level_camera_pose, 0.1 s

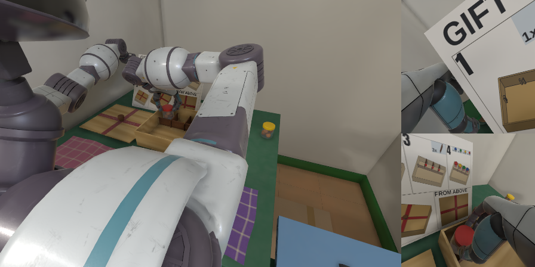R -157 477 849, -4 98 18, 96 -1 28, 45, tips 22 24 153, 30 92 155, 6 86 154. L -394 478 1209, -1 100 1, -30 1 -96, 75, tips 21 -10 153, 30 -106 155, 6 -106 154. Base. Camera 1376, 1 60 80, 100 -1 0
R461619462496598518596499528045t500500500i500500500m500500500 L401619552499600501470501404075t500500500i500500500m500500500 B500500500

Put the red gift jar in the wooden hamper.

R461622462496598518596499528030t501518497i499488498m500495498 Li500501500
